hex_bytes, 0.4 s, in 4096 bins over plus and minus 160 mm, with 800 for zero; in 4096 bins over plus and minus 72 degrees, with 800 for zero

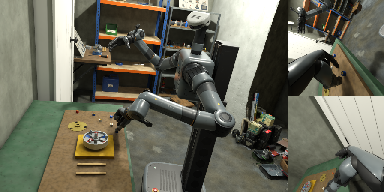R -116 297 1467, -2 38 -92, -100 5 4, 96, tips 17 -13 122, 29 106 124, 6 107 125, -18 107 121. L -55 596 1012, -49 87 8, 10 15 -98, 16, tips 17 -24 123, 25 -69 125, 6 -44 75, -13 -40 66. Camera 648, 5 38 92, 99 -13 0

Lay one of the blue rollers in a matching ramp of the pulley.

80080080080080080000080080080080080080080080080080080080082381D847800800800D5B800800800800800800800800800800800800
